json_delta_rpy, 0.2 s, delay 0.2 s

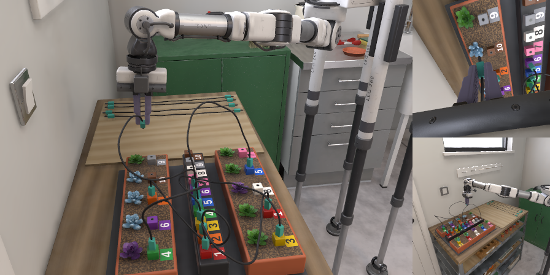R 921 233 212, 10 7 -99, -96 28 -7, 11. Base. Camera 1076 1047 609, -32 -81 -48, -93 37 -1

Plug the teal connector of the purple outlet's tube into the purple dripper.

{"arm": {"position": {"x": 8.8, "y": 47.2, "z": -3.6}, "rotation": {"roll": 6.9, "pitch": -1.7, "yaw": -1.8}, "grip": 0.00}}
